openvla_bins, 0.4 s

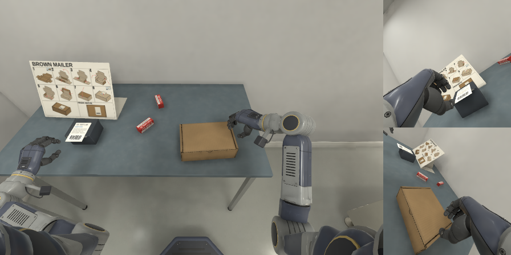R 175 13 656, -16 47 87, -62 -74 28, 32, tips 15 23 125, 21 70 125, 4 70 126, -12 71 122, -27 73 109. L -547 81 665, 0 -21 98, 0 98 21, 26, tips 15 -26 125, 21 -68 125, 4 -67 125, -13 -68 122, -27 -70 109. Base. Head 0 50. Camera 691, 0 -64 -77

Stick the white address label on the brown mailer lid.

128 128 128 128 128 128 85 128 128 128 128 128 128 128 128 128 128 128 128 128 128 128 129 128 144 128 128 128 70 128 128 128 128 128 128 128 128 128 128 128 128 128 128 128 128 128 128 128 128
